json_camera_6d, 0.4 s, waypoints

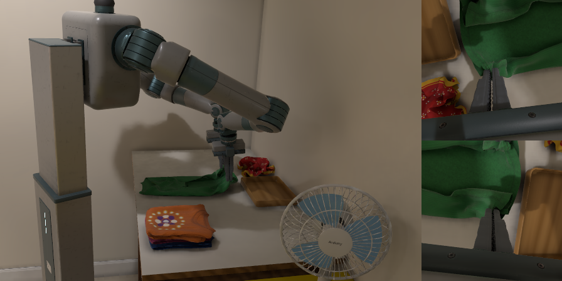R 77 156 1712, 3 90 43, 99 -9 12, 3. L 55 111 1843, 6 95 30, -99 10 -13, 4. Base. Camera 1539, 5 -95 -32
{"right": {"position": [0.077, 0.156, 1.712], "rotation": [-0.153, -0.419, 0.895, 0.988, -0.095, 0.124], "gripper": 0.003}, "left": {"position": [0.055, 0.111, 1.843], "rotation": [0.156, 0.292, -0.944, -0.986, 0.104, -0.131], "gripper": 0.004}, "base": [0.000, 0.000, 0.000]}

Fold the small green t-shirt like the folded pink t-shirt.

{"right": {"position": [0.046, 0.115, 1.695], "rotation": [-0.158, -0.418, 0.894, 0.982, -0.163, 0.097], "gripper": 0.004}, "left": {"position": [0.024, 0.072, 1.823], "rotation": [0.158, 0.293, -0.943, -0.979, 0.173, -0.111], "gripper": 0.003}, "base": [0.000, 0.000, 0.000]}
